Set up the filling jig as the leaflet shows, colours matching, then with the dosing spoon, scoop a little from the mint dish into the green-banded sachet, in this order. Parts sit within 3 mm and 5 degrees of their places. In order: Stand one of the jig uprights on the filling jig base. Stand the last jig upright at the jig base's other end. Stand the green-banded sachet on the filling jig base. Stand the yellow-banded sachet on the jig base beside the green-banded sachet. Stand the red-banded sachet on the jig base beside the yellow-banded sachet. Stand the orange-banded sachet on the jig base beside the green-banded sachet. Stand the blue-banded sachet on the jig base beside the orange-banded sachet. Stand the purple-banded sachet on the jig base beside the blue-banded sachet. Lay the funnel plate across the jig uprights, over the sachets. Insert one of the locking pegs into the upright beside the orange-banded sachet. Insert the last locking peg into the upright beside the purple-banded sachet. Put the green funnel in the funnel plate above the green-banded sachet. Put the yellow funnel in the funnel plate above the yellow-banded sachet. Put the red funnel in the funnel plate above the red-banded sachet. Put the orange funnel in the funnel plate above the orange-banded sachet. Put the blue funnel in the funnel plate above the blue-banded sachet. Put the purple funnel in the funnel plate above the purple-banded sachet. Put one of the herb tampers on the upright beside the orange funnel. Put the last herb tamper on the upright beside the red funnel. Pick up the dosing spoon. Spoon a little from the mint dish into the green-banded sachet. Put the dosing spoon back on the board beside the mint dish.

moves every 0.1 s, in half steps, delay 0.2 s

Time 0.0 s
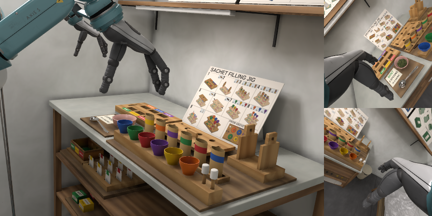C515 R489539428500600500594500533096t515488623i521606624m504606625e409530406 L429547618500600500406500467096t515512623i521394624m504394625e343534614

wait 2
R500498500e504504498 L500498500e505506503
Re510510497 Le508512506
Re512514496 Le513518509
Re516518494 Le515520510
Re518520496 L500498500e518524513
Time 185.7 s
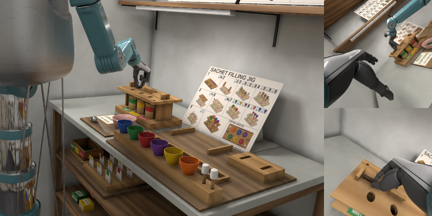C515 R478587666489597519584499554000t516536625i516557626m507544568e456545570 L381566671549586514418551477096t515512623i521394624m504394625e289540608

R491500513
R488500516
R486498520
R486498520e502490518
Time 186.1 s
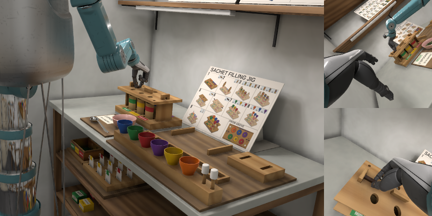C515 R476587669489597520584499554000t516536625i516557626m507544568e457544572 L381566671549586514418551477096t515512623i521394624m504394625e289540608

R487500518e510490514
R492500514e509490511
R494500508
R497500505
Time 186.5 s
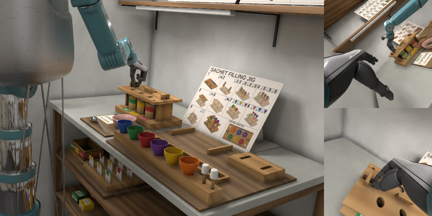C515 R474587672489597520584499554000t516536625i516557626m507544568e458542576 L381566671549586514418551476096t515512623i521394624m504394625e289540608

hold
hold
hold
Rt500503499i500498499
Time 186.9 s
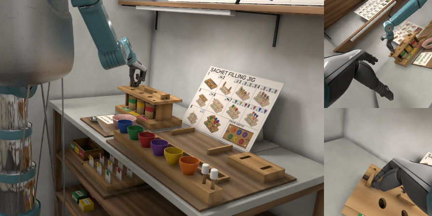C515 R473587673489597520584499554000t515536625i516557626m507544568e458542576 L381566671549586514418551477096t515512623i521394624m504394625e289540608

Rt500501500i500500501
Rt500499500i500501500
Rt500498500i500501500
Rt500497500i500502499
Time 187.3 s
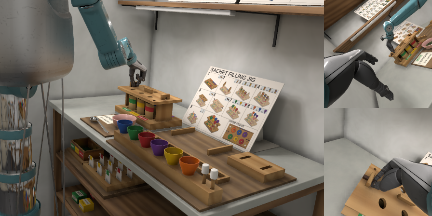C515 R473587673489597520584499554001t515536625i516559627m507544568e458542576 L381566671549586514418551477096t515512623i521394624m504394625e289540608

Rt501497500i500503500
Rt500494500i499506500m500500502
Ri499504500m500499504
Rt500497499
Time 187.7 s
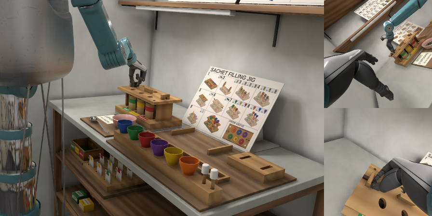C515 R473587673489597520584499554006t516532625i516562626m507544568e458542576 L381566671549586514418551477096t515512623i521394624m504394625e289540608

Rm500499503
Rm500500502
Rm500500502
hold
hold
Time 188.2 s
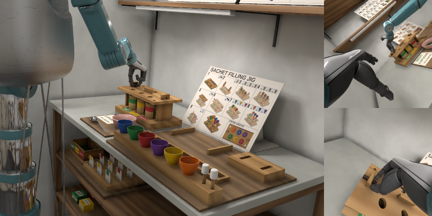C515 R473587673489597520584499554010t515529624i515564626m507543574e458542576 L381566671549586514418551477096t515512623i521394624m504394625e289540608

R503480495
R506458487
R513440468500494500500
R517434456498488499500
R513454468498490499500e506510475
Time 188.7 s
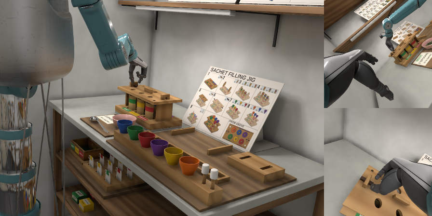C515 R475579670489597520584499555010t515529624i515564626m507543574e460542573 L381566671550586514418551477096t515512623i521394624m504394625e289540608

R505482489e465516494
Re441518507
R499500502e436516511
R500502497i500501500e437512512
